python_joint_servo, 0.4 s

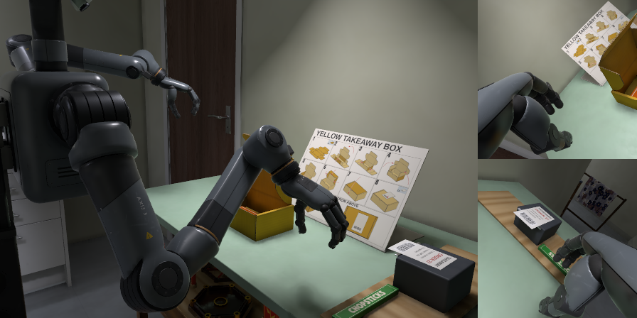R joints 1 31 -5 127 -8 -109 81, 475 -393 927, 18 0 -98, 31 -95 6, 64, tips 17 7 124, 27 87 125, 6 87 125, -16 88 121. L joints 52 119 -42 138 96 -34 27, 514 270 1117, 19 -9 -98, -91 37 -20, 40, tips 17 -19 124, 26 -75 125, 6 -75 124, -15 -75 121. Torso joints 632. Base. Camera -109 -876 1261, 58 78 -23, 80 -60 2
right.servo_j([0.022, 0.534, -0.095, 2.212, -0.144, -1.904, 1.418])
right.gripper.move(0.064)
right.move_thumb(0.017, 0.007, 0.124)
right.move_index(0.027, 0.087, 0.125)
right.move_middle(0.006, 0.087, 0.125)
right.move_ring(-0.016, 0.088, 0.121)
left.servo_j([0.903, 2.085, -0.741, 2.401, 1.676, -0.596, 0.474])
left.gripper.move(0.040)
left.move_thumb(0.017, -0.019, 0.124)
left.move_index(0.026, -0.075, 0.125)
left.move_middle(0.006, -0.075, 0.124)
left.move_ring(-0.015, -0.075, 0.121)
torso.move(0.632)
base.move(0.000, 0.000, 0.000)

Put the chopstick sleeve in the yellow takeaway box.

right.servo_j([0.052, 0.521, 0.066, 2.030, -0.140, -1.837, 1.497])
right.move_middle(0.006, 0.086, 0.125)
right.move_ring(-0.017, 0.088, 0.121)
left.servo_j([0.905, 2.085, -0.740, 2.400, 1.678, -0.598, 0.473])
left.move_thumb(0.017, -0.018, 0.124)
left.move_ring(-0.015, -0.076, 0.121)
